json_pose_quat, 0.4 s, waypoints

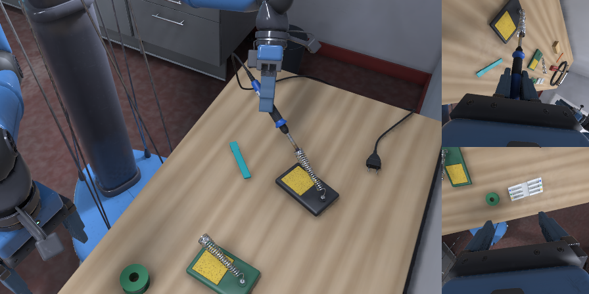R 545 -325 1069, 10 -1 -100, 32 -95 4, 94. L 481 175 1019, 45 -47 -76, 48 -59 64, 22. Camera 902 -298 1622, -50 41 -76, 64 77 -1
{"right": {"position": [0.545, -0.325, 1.069], "rotation": [0.012, 0.986, 0.161, 0.047], "gripper": 0.094}, "left": {"position": [0.481, 0.175, 1.019], "rotation": [0.315, 0.882, 0.322, 0.138], "gripper": 0.022}}

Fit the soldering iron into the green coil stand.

{"left": {"position": [0.438, 0.149, 1.061], "rotation": [0.316, 0.880, 0.328, 0.135], "gripper": 0.000}}
